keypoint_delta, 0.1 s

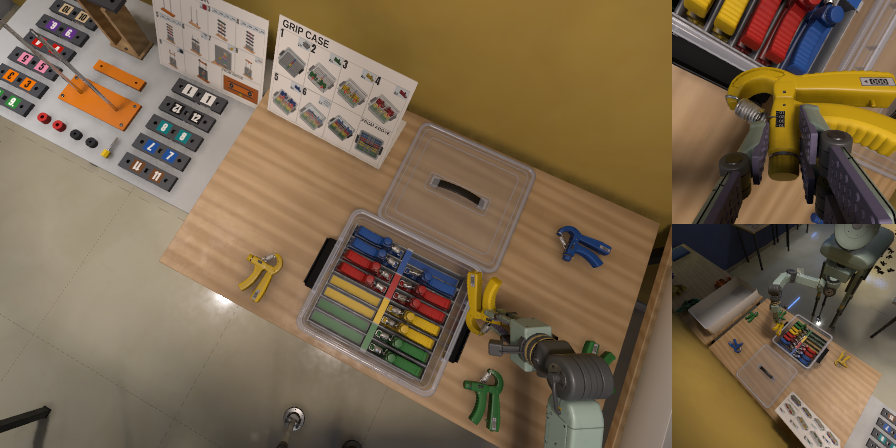R 359 851 -10, -8 94 33, -5 -33 94, 22. Base. Camera 1090, 0 97 24, 100 0 0

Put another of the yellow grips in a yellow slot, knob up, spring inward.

R433487517528499499512509481 B500500500
